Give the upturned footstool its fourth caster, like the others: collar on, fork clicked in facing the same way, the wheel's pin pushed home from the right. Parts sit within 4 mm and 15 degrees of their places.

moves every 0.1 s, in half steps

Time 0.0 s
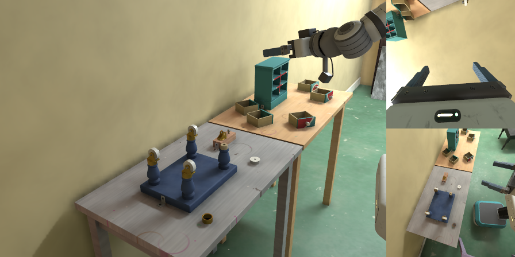C525 R560560509445525579418497443110e671497448

hold
R500504500
R500512500e500512500
R500524500e500526500
R500534500e503538500
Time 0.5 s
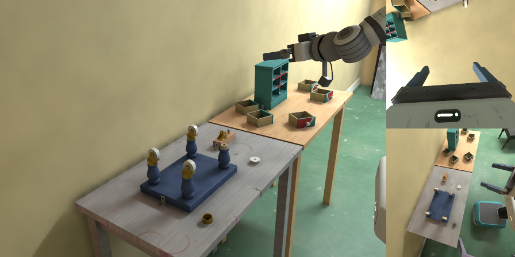C525 R560563509445525579418497443110e671500448

R500544500e499542501
R500554500e493544502
R500554500e493544502
R500546500e497544500
R500542500e500544500
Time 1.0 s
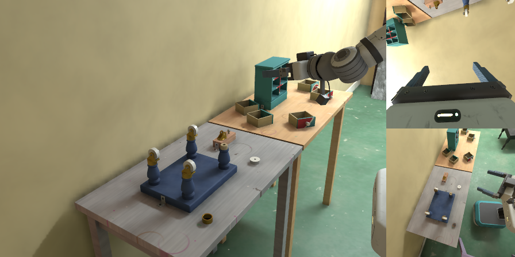C525 R560576509445525579418497443110e670511448

R500542500e500544500
R500544500e500544500
R500542500e501544499
R500542500e500544500
R500542500e500544500
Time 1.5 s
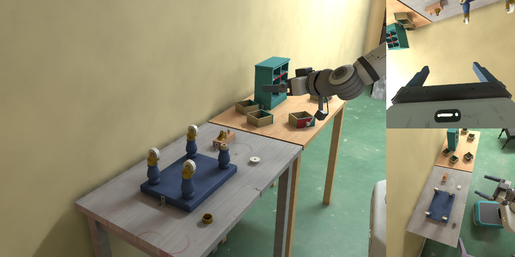C525 R560587509445525579418497443110e670522448

R500544500e500544500
R500544500e500544500
R500544500e500544500
R500544500e500544500
R500542500e503544500
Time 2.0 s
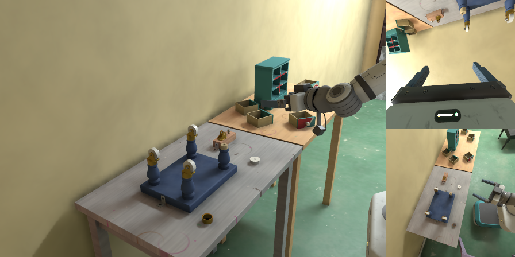C525 R560598509445525579418497443110e670533448

R500542500e503544500
R500540500e503544500
R500534500e507544498
R500522500e508538500
R500512500
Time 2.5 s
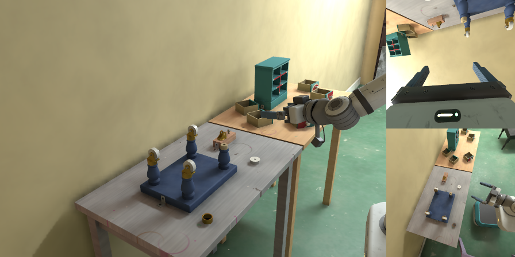C525 R560607509445525579418497443110e671544448

R500504500
hold
hold
hold
R487500491493506505460
R472502480483514509460
